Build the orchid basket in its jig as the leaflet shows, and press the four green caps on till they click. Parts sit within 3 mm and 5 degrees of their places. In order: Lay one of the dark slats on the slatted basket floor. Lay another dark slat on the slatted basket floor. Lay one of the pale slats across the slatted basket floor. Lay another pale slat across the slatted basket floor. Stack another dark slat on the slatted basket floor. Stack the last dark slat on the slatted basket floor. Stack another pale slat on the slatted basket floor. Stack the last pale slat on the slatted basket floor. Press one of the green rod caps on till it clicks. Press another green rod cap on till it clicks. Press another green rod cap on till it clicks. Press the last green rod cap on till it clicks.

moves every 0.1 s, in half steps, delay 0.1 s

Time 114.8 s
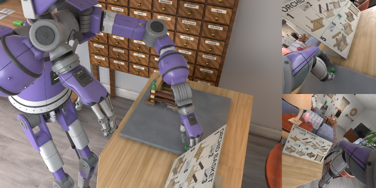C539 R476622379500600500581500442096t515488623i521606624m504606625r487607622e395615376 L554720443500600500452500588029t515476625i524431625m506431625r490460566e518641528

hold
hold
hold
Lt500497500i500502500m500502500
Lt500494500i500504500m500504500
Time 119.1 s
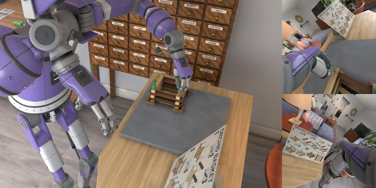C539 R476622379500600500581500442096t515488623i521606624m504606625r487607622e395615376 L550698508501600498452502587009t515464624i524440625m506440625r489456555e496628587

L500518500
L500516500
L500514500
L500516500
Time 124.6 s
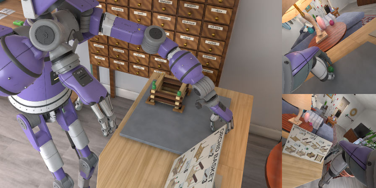C539 R476622379500600500581500442096t515488623i521606624m504606625r487607622e395615376 L591722468500600500407500535026t515474624i524432625m506432626r490460566e517644522

Lt500496500i500504500m500506499
Lt500496500i500504500m500506499
Li500504500m500505500
Lt500496500i500504500m500504500
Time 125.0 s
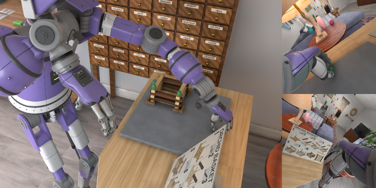C539 R476622379500600500581500442096t515488623i521606624m504606625r487607622e395615376 L591722468500600500407500535015t515469624i524437625m506440625r490460566e517644522

Lt500501500i500504500m500499500
Li500504500
Lt500498500i500500499m500502500
Lt501489497i499502499m500505498r500500499
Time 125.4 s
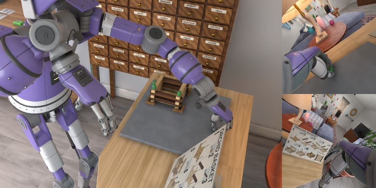C539 R476622379500600500581500442096t515488623i521606624m504606625r487607622e395615376 L591722468500600500407500535014t515470625i524441626m506440625r490460566e517644522

Lt501485496i499503499m500507498r500500497
L500496502t501489497m500505498
L496474511500496500500t501489497i499505498m499506498r500500497
L489452525500488500500t501488497i499507498m499507497r500500497
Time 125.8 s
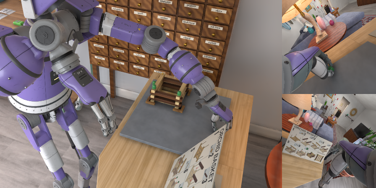C539 R476622379500600500581500442096t515488623i521606624m504606625r487607622e395615376 L591721468500600500406500535010t515466624i524440626m507441626r490460563e518642525

L475450561500474500500t501486495i499508497m499508496
L459458593500460500500t501485494m500508496r500500497e503448606
L453464611500452500500t501483494i499508497m500509496r500500497e493456608
L451464611500452502500t501481493i498509497m500509496e483468600
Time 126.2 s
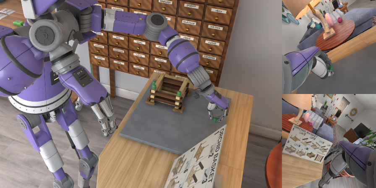C539 R476622379500600500581500442096t515488623i521606624m504606625r487607622e395615376 L585711483501600500401501513009t515466624i524441625m506442625r490459560e518632545

L452466609500452502500r500499497e477476591
L451466613500450502500e472480586
L451468613501452504500
L453464611500452502500r500499499
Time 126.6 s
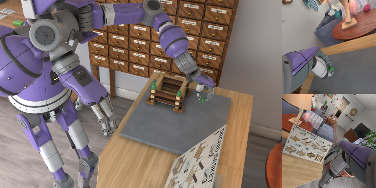C539 R476622379500600500581500442096t515488623i521606624m504606625r487607622e395615376 L574703507501600499403501477009t515466624i523441625m506442625r490459557e512628565

L451466613502450502500
L454466608502452502500
L462474588501462504500
L472480566501472504500
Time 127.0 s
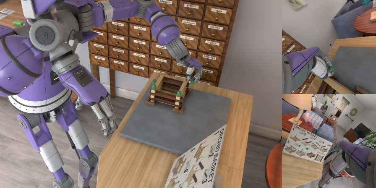C539 R476622379500600500581500442096t515488623i521606624m504606625r487607622e395615376 L564696530501600500416501445009t515466624i523441625m506442625r490458556e503627579

L484490536500484502500
L496498511500494502500
L500500500
L500500500502500502500
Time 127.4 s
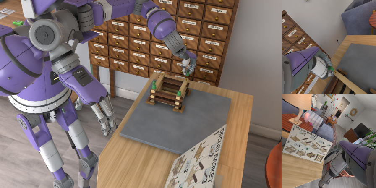C539 R476622379500600500581500442096t515488623i521606624m504606625r487607622e395615376 L561694537500600499422500437009t515466624i523441625m506442625r490458556e501627582

L500500500
hold
hold
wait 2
L498512500501500496500
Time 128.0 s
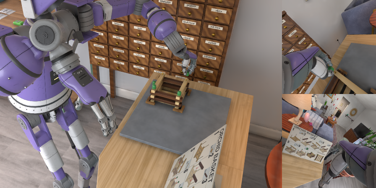C539 R476622379500600500581500442096t515488623i521606624m504606625r487607622e395615376 L561694537500600500422500437009t515466624i523441625m506442625r490458556e501627582

L498524498503500493500
L498526498
L500520500
L500516502
